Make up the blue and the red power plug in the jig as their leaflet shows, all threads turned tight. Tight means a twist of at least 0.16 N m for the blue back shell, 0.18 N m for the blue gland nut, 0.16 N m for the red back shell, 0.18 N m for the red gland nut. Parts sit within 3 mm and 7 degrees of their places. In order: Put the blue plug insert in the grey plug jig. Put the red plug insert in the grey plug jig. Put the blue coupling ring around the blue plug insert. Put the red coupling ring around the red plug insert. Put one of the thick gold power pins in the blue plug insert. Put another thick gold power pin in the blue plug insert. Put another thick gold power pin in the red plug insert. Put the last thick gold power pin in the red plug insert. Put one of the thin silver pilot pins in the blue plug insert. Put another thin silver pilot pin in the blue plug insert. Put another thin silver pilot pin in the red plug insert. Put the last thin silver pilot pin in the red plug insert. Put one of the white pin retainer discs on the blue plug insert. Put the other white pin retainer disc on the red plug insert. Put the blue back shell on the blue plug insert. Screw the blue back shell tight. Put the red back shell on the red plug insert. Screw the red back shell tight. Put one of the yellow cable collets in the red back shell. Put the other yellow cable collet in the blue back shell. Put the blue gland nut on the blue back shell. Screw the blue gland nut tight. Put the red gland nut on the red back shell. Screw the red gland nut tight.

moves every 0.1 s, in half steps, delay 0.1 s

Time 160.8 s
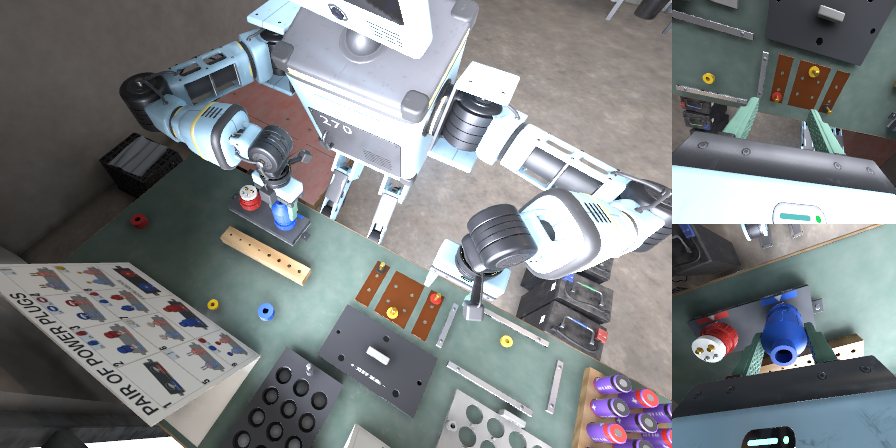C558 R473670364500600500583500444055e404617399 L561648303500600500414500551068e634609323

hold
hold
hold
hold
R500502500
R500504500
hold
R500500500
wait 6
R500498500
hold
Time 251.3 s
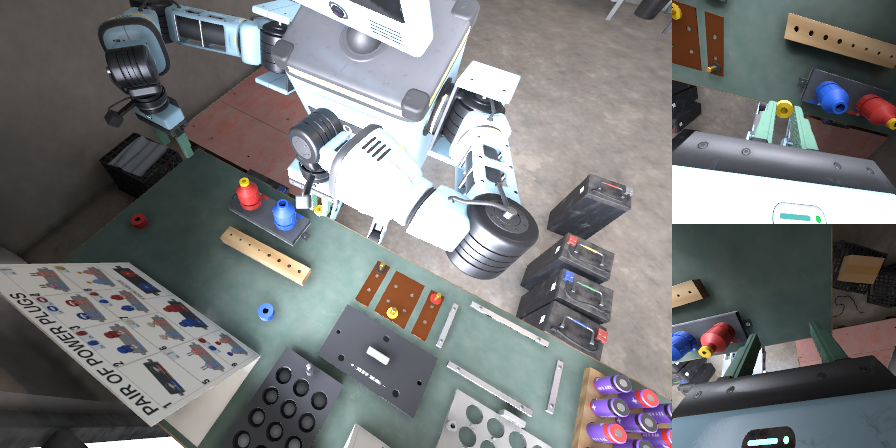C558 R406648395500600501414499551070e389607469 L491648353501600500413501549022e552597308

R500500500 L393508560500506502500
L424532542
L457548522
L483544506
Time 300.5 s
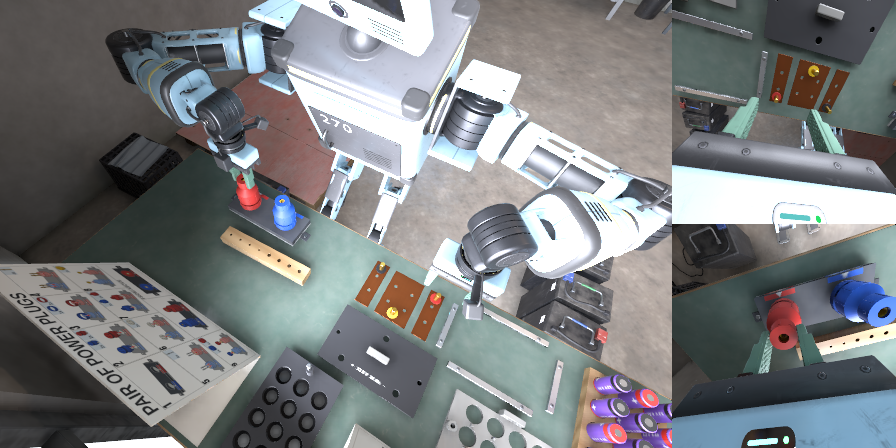C558 R448661380500600500583500445035e389609430 L561648303499600500414499552069e634608324

hold
R500500500
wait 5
R500500502500546500505
R500500502500590500500
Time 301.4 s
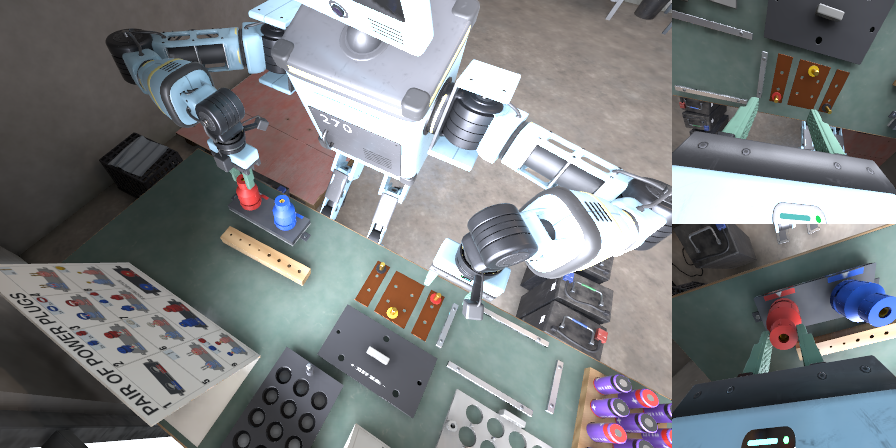C558 R448661380500600500581500442035e389609430 L561648303499600500414499552069e634608324

R500500500502606500500
R502500500502608500500e500492498
R502500500502610500500
R502500500500608500500
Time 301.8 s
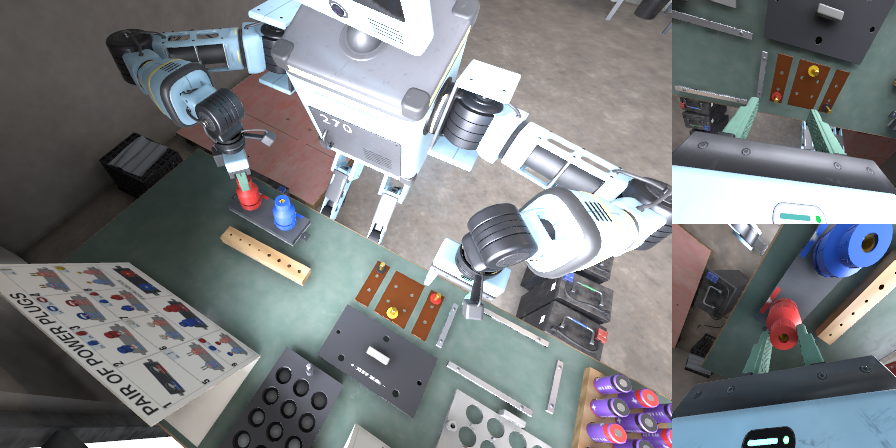C558 R448661380500600500515500401035e389609430 L561648303499600500414499552069e634608324

R500500500500608498500e499496504
R500500500500610498500
R500500500502610498500
R502500500502608500500e498494502
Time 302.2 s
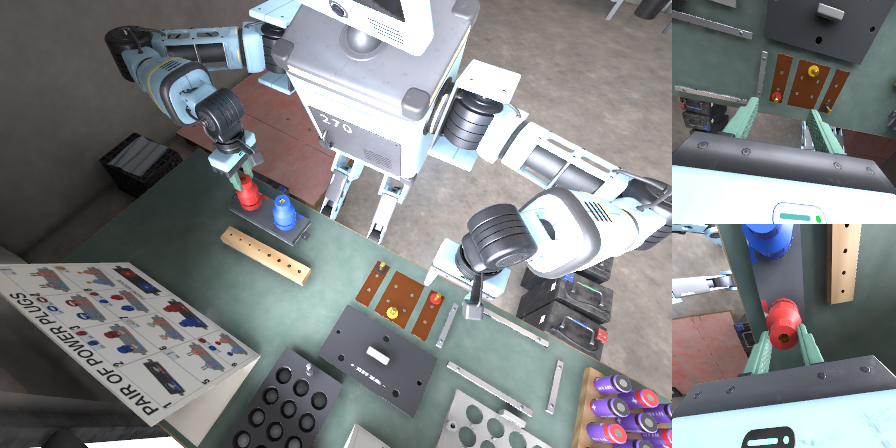C558 R448661380500600500438500422035e389608430 L561648303500600500414499552069e634608324

R502500500500608500500
R502500500500608500500
R500500500500610498500e502492502
R500500500500610498500
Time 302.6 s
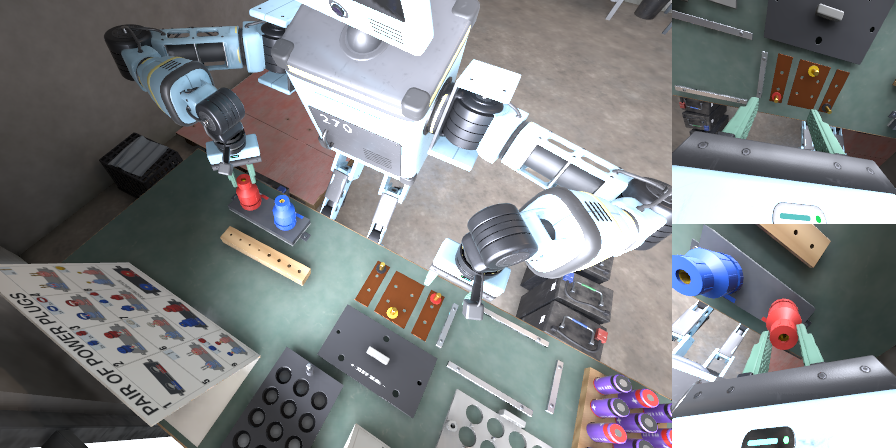C558 R448661380500600500400500501035e389607430 L561648303500600500414499552069e634608324

R500500498500608498500
R502502498500608498500
R502502500500610498500e502496500
R500502500500608500500
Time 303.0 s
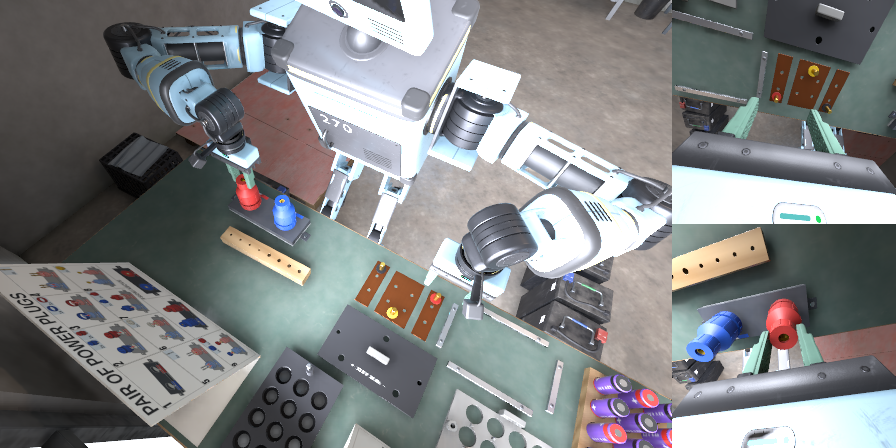C558 R448661380500600500425500567035e389606430 L561648303499600500414499552069e634608324

R500500500500608500500
R500500500500610500500
R500502500500610500500e500494502
R500502500500602500500
